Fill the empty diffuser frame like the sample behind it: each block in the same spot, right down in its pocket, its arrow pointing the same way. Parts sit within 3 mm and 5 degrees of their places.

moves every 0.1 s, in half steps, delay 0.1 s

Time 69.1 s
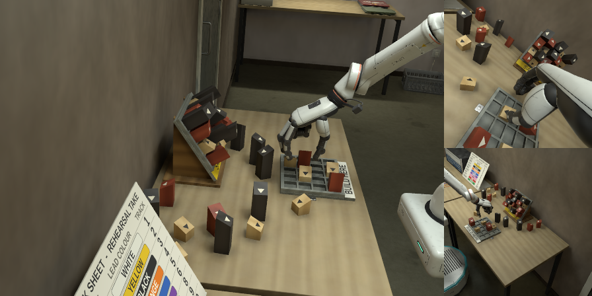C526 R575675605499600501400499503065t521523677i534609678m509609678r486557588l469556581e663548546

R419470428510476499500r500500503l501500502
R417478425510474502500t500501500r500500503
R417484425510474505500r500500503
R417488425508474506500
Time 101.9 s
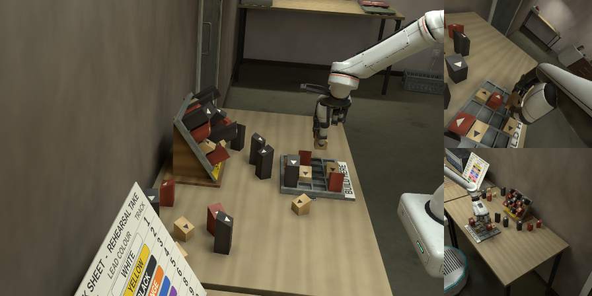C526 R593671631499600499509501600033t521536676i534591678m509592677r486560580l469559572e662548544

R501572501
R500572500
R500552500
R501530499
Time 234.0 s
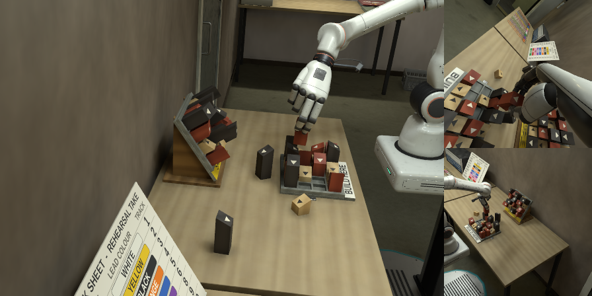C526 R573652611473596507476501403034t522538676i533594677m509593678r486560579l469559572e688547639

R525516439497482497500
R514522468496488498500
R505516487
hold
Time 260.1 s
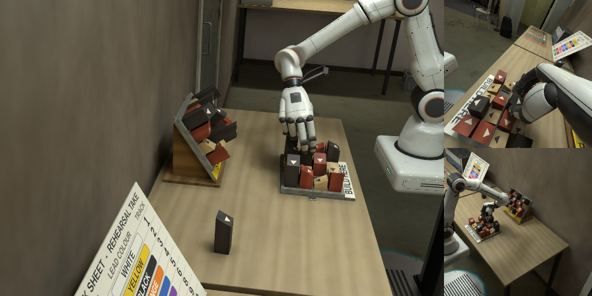C526 R581674620525597497491500400033t521539676i534594677m509594678r486561579l469560572e648555644

R503506500
R501506501
R501506501
R500506500
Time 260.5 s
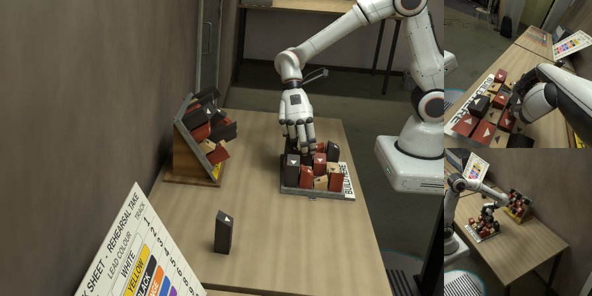C526 R581676620525597497491500400033t521539676i534594677m509594678r486561579l469560572e647555644

R503508500
R503508500501500501500
R501510501
hold
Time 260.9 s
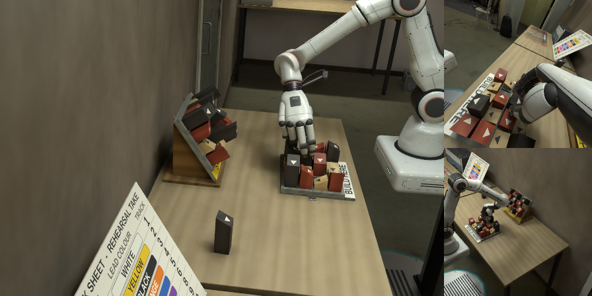C526 R581677620525597497491500400033t522539676i534594677m509594678r486561579l469560572e646555644

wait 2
R501502501t501519495i499491498m500490497
Rt499500500i500499500m500499500
R503504503t500499500i500501500m500501500
R503502503t500499500i500502500m500502500
Rt500499500i500502500m500502500
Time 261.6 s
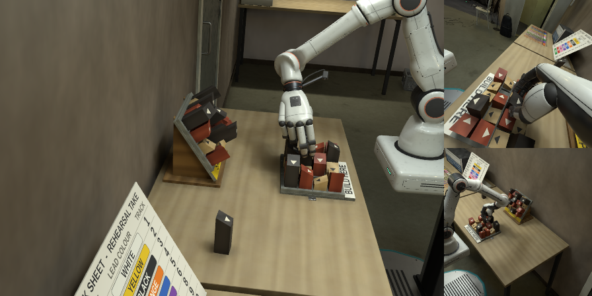C526 R581677620525597498491500400036t522537677i534595678m509594678r486561579l469560572e646555644

R501492501t500498500i500502500m500502500
R503474500t500496500i500503500m500503500
R501454499500502500500t500497500
R495440491500506500500i500501500r500499502l500499502
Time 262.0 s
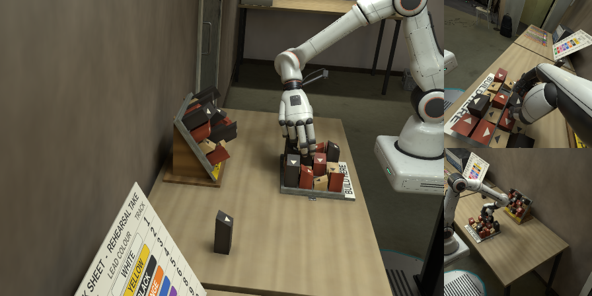C526 R581677620525597498491500400041t522535677i534598678m509597678r486561579l469560572e648555644

R484436477500510500500r500500505l500500505
R469446452500522503500r500499506l501498505
R456464429501532504500r500495507l501497508
R449478419501538507500r500496506
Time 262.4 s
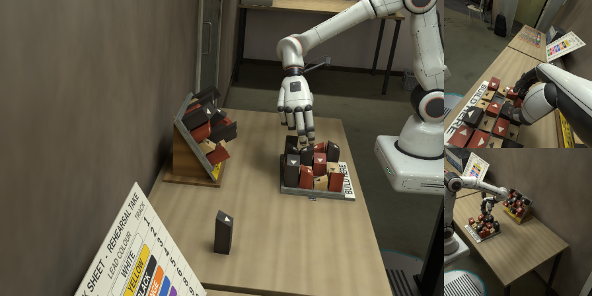C526 R577663615523597496482500402045t522533677i534599678m509599678r486561584l469559577e654552642

R447486416501540507500r500498506l500500504
R448492420501538507500r500501505l501500503
R448494420501538510500r500500503
R448496417501540510500r500500502
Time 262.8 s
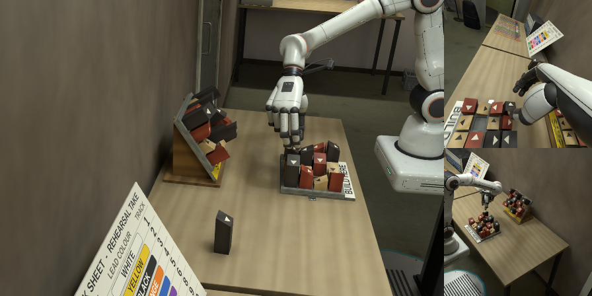C526 R567660598520598493458502409045t522533677i534599678m509599678r486557591l469556582e656551638

R448498417501540510500
R448500417504538510500
R448502417504538510500
R451502423503536509500
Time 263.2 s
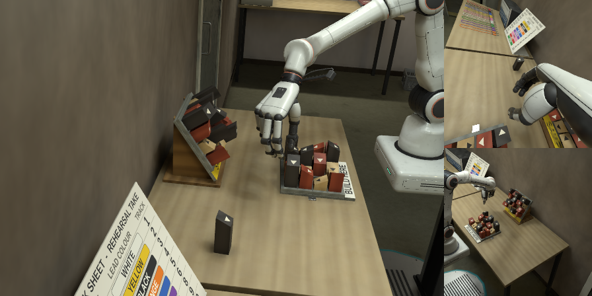C526 R555660580514599490434502425045t522533677i534599678m509599678r486557594l470556584e656552633

R456502429503534509500
R459502435503532509500
R460502436503528506500
R463504439503526506500
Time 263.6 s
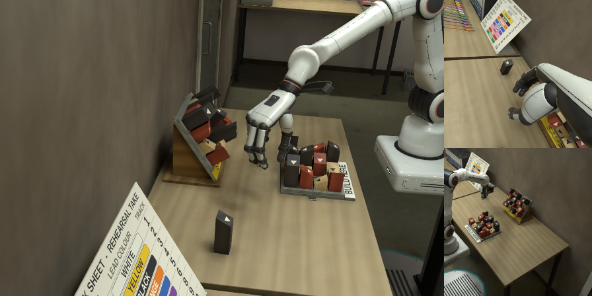C526 R543661562507599491415502447045t522533677i534599678m509599678r486557594l470556584e652554626

R463506439503528506500
R461504440503528506500
R460506439505528506500
R456508432505532506500
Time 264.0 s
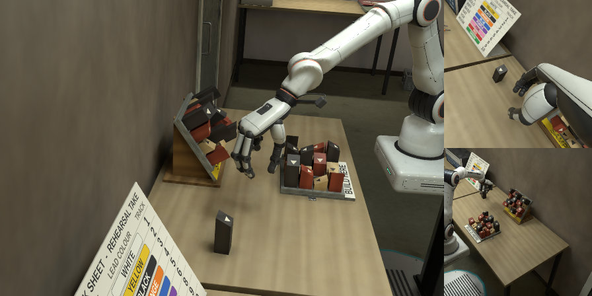C526 R535662548504600492406501465045t522533677i534599678m509599678r486557594l470556584e646559618

R451512423507534505500
R446512419506536503500
R446514419506536503500
R454514433507532505500
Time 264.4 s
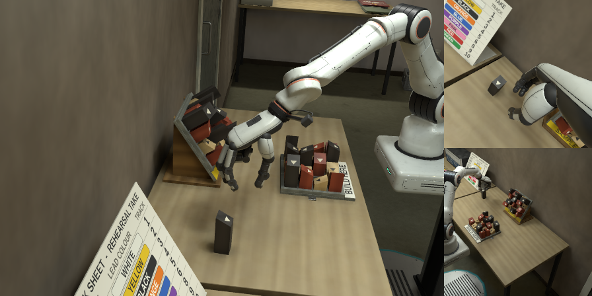C526 R526664534502600495401501486045t522533677i534599678m509599678r486557594l470556584e636570604

R462514445506526503500
R468514451503522503500
R475518461503518503500
R483518472503512503500
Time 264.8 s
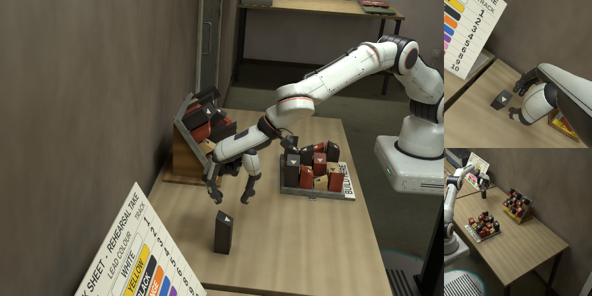C526 R516668519501600499401501511045t522533677i534599678m509599678r486557594l470556584e627589589

R491510487501506501500
R497502497
hold
hold
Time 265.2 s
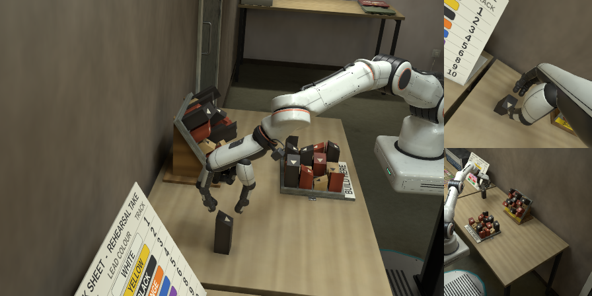C526 R513670515500600500401500517045t522533677i534599678m509599678r486557594l470556584e624599585

R501502501500502500500t500498500i500503500m500502500
R501504501t500496500i500505500m500505500
R503508500499502501500
R501508499
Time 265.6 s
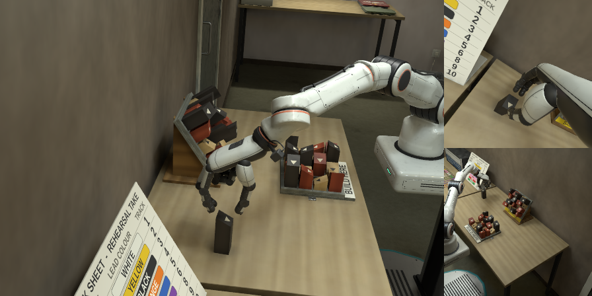C526 R513671515500600500402500517047t522532677i534601678m509601678r486557594l470556584e623600584

R501524501
R501538501
R503528503
hold
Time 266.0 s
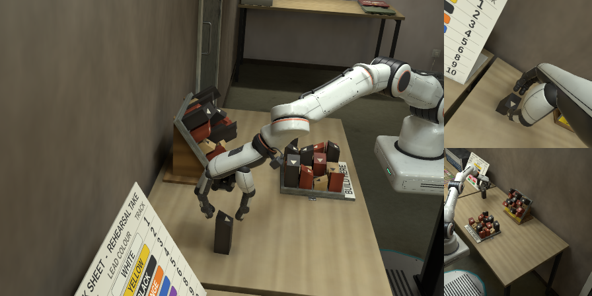C526 R513677514500600500402500518054t521529677i534604678m509604678r486557594l470556584e623601584

R503494503
hold
hold
hold
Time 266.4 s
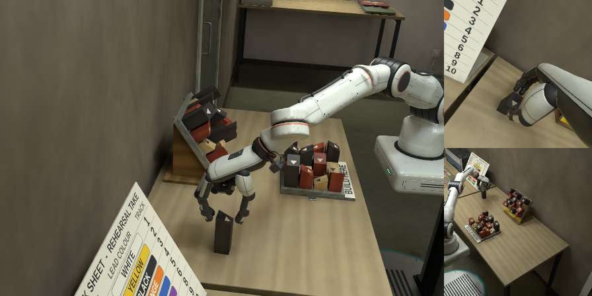C526 R513678514500600499402500518054t521529677i534604678m509604678r486557594l470556584e623601584

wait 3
R503510503t500506500i500496500m500494500
R503524503
R503524503503502500500t500506500i500496500m500494500
R501510501t500504500i500496500m500494499
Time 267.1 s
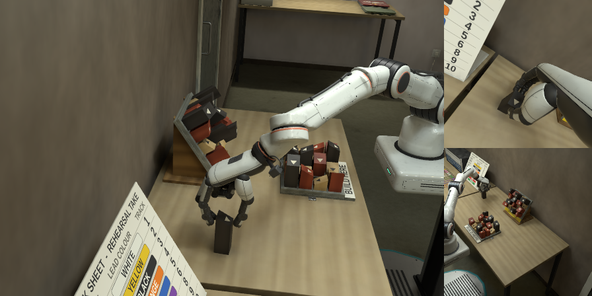C526 R513682515500600500402500518044t522534677i534601678m509599678r486557594l470556584e623601584

Rt500504500i500496500m500494500
R503498503t500504500i500496500m500495500
Rt500499500i500496500m500501500
Ri500496500m500501499
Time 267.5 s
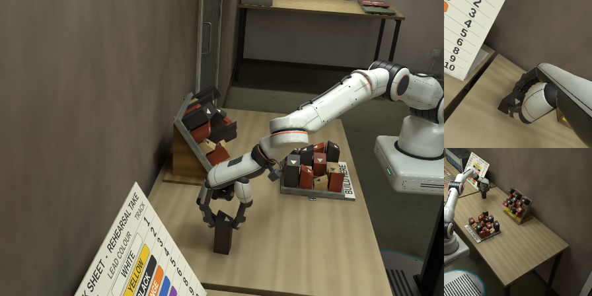C526 R513682514499600501402499519038t522536677i534596678m509595679r486557594l470556584e623603583

Ri500499500
Rt501516497i499495499m500492498r500500498l500500499
R503494503t502530492i498489497m499485496r500500496l500500496
R505480506499498501500t503539487i497483495m499481493r500500496l501500496
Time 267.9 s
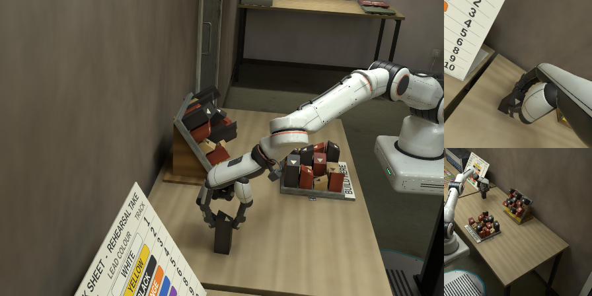C526 R513682515500600501402499519037t522536677i534594678m509595678r486557593l470556584e623603583

R511466512499494501500r500500496l501501496
R522458526500486500500i498482494m499481492r500500496l501501496
R534464540500480500500r500500496
R541466547499478499500r500501496l500501497
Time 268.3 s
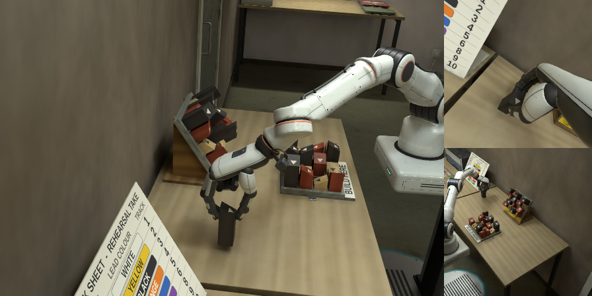C526 R516677518499600501401499511033t522539676i533594678m508594678r486557587l470557578e625594586

R549468556499474499500r499501496l500501497
R557466564500468500500
R564466572500466500500r499501497l500501497
R566466575500464497500
